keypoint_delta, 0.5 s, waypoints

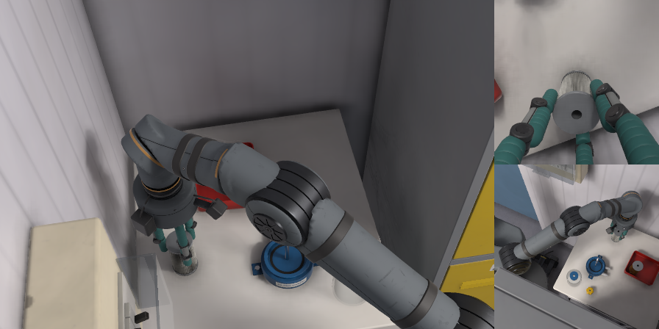R -179 1016 592, 0 100 0, 44 0 -90, 47. Camera 1089, -4 79 61, 100 5 0

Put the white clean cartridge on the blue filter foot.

R502482500505500492496500509
